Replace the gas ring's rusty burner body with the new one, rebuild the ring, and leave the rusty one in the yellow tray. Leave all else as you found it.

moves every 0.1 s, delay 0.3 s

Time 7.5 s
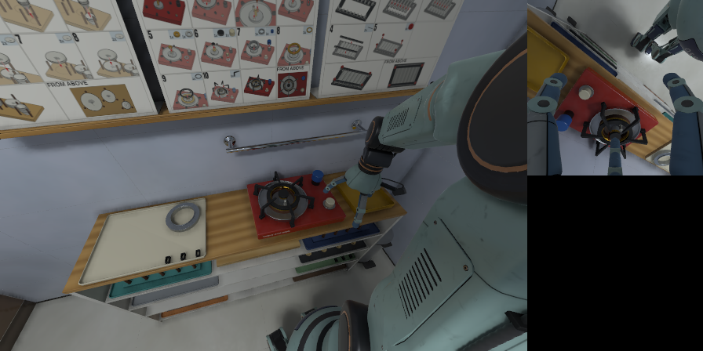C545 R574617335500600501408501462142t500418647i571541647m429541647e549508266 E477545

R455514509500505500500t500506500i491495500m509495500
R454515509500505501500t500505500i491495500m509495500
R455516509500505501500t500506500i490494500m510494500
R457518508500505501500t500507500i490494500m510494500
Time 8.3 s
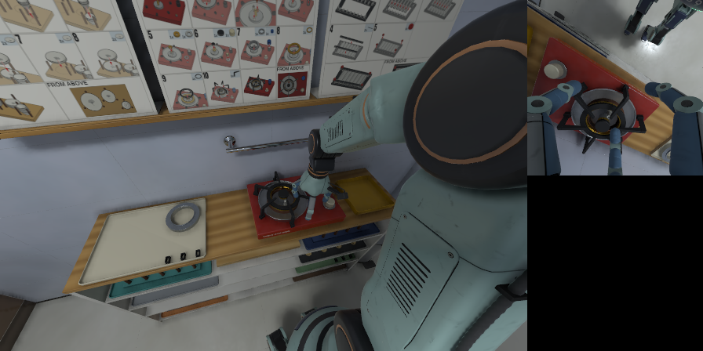C545 R542628342501600500403501474096t500440647i547527647m453527647e545511275 E477545

R499513500t500508500i489494500m511494500
Rt500512500i489494500m511494500
Rt500512500i489494500m511494500
Rt500512500i495497500m505497500
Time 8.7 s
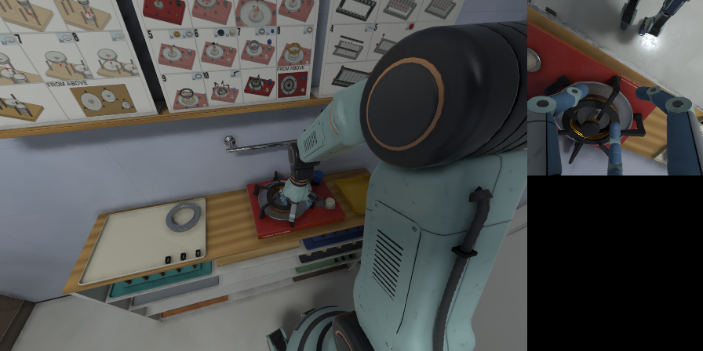C545 R532639344501600500403501477071t500450647i535520647m465520647e541514284 E477545

Rt500512500i495497500m505497500
Rt500513500
R500499501t500506498i490494496m510494496
Rt500503500i499499500m501499500e501505495
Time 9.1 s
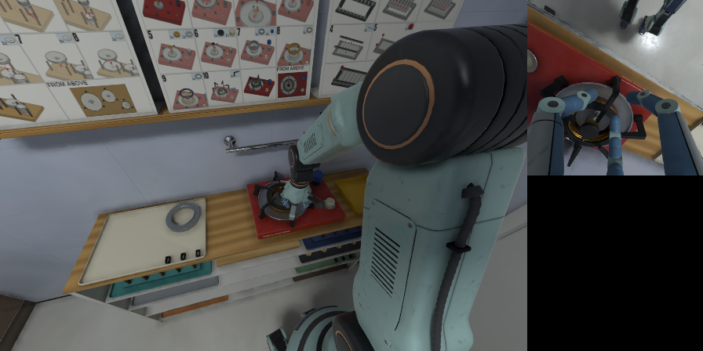C545 R532640344500600500403500477045t500463647i524514647m477514647e541515285 E477545

Rt500502500e502508491
Re502511489
Rm498501500e502511487
Re502514487
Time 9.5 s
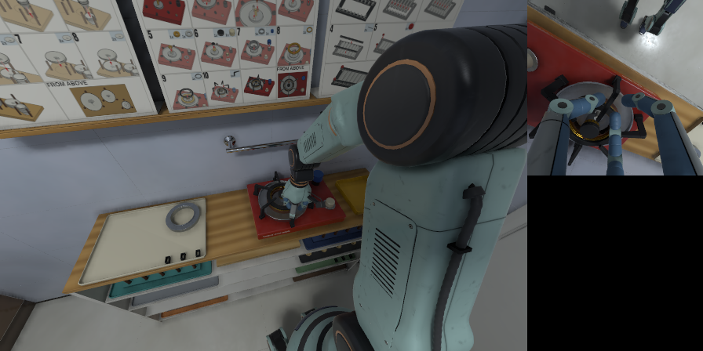C545 R532639344500600500403500477026t500475646i517509645m484509645e541515284 E477545

Re503515486
Re503516487
R500499500e502516487
Re502516488
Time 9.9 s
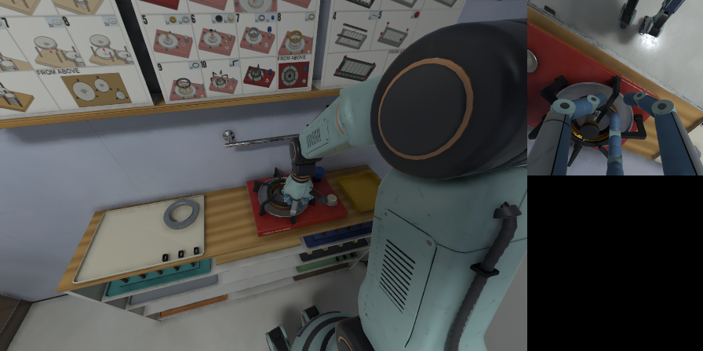C545 R532633344500600500403500477030t500477646i520511647m480511647e542513279 E477545

Re502516489
R500500500e502517490
Re502517490
Re502517491
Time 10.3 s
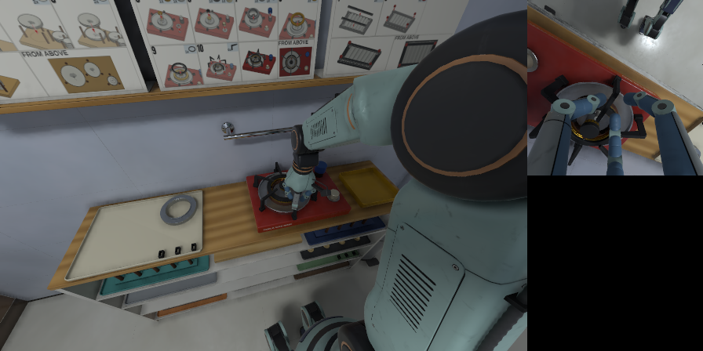C545 R532624343500600500403500477030t500477646i520511647m480511646e543511273 E477545

Re501517491
Re501516493
R500501500e501514494
Re500511496
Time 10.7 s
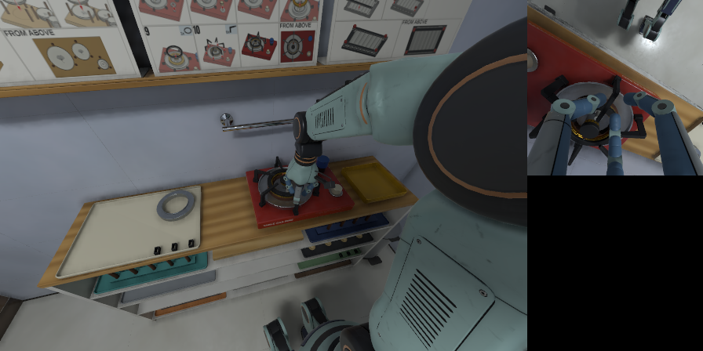C545 R532615343500600500403500477030t500477646i520511647m480511646e544510268 E477545

Re500509497
hold
R500501500e500504499
hold
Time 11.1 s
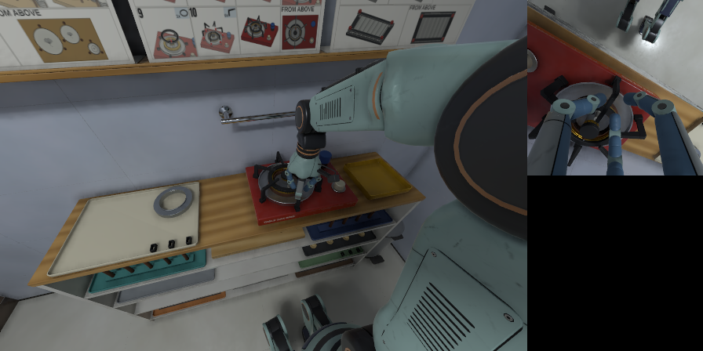C545 R533608342500600500403500477030t500477646i520511647m480511646e545509264 E477545

hold
hold
hold
R499510500
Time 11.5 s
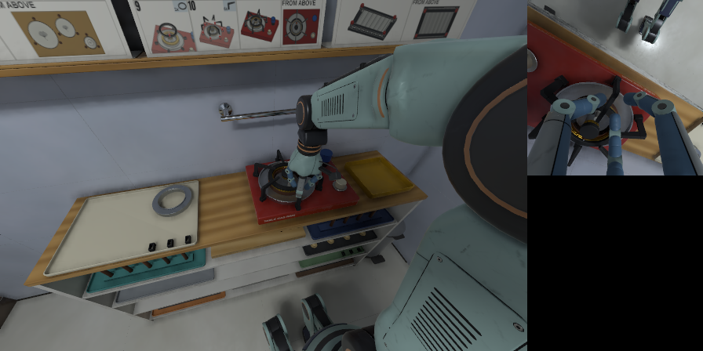C545 R533606341500600500403500477030t500477646i520511647m480511646e545509263 E477545

R498519500
R498521501501500500500
R499517501t500504500i495497499m504498500
R500511500
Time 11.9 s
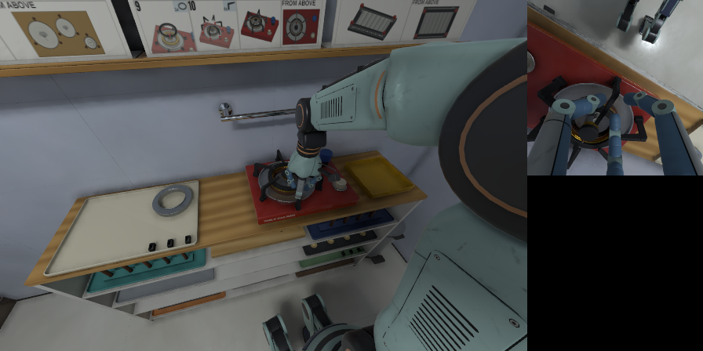C545 R533609342500600500403500477030t500477646i520511647m480511646e545509264 E477545

R500505500t500504500i495498500m504498500
Rt500504500i496498500m504498500
Rt500504500i496498500m504498500
Rt500504500i496497500m504498500
